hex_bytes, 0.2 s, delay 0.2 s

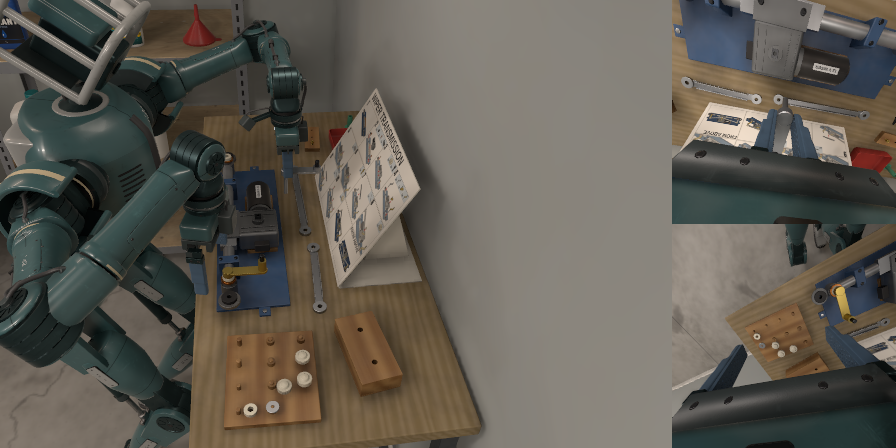R -179 671 685, -1 100 0, 10 1 99, 110. L -78 741 1060, 2 100 0, -13 0 99, 21. Base. Camera 928, 3 65 76, 100 -4 0

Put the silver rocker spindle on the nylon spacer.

800800800800800800000800800800800800800FFF7339628D7
